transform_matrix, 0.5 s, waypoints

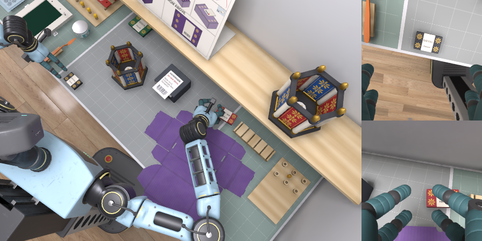R 529 -311 150, 72 1 -69, 1 -100 0, 25, tips 19 -20 131, 19 20 131, -19 21 131, -19 -21 131. L 326 322 190, 0 0 -100, 0 -100 0, 112, tips 19 66 131, 19 -66 131, -19 -66 131, -19 66 131. Base. Camera 173 -390 1154, 24 15 -96, 54 -84 0
right matrix: 0.694 0.010 0.720 0.529 0.005 -1.000 0.008 -0.311 0.720 -0.002 -0.694 0.150; gripper: 0.025; thumb: 0.019 -0.020 0.131; index: 0.019 0.020 0.131; middle: -0.019 0.021 0.131; ring: -0.019 -0.021 0.131
left matrix: 1.000 0.001 -0.002 0.326 0.001 -1.000 -0.002 0.322 -0.002 0.002 -1.000 0.190; gripper: 0.112; thumb: 0.019 0.066 0.131; index: 0.019 -0.066 0.131; middle: -0.019 -0.066 0.131; ring: -0.019 0.066 0.131
base: 0.000 0.000 0.000

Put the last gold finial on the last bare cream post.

right matrix: 0.719 -0.043 0.694 0.504 -0.034 -0.999 -0.027 -0.527 0.694 -0.004 -0.720 0.111; gripper: 0.024; index: 0.019 0.021 0.131
left matrix: 1.000 0.001 -0.001 0.326 0.001 -1.000 0.000 0.322 -0.001 0.000 -1.000 0.190
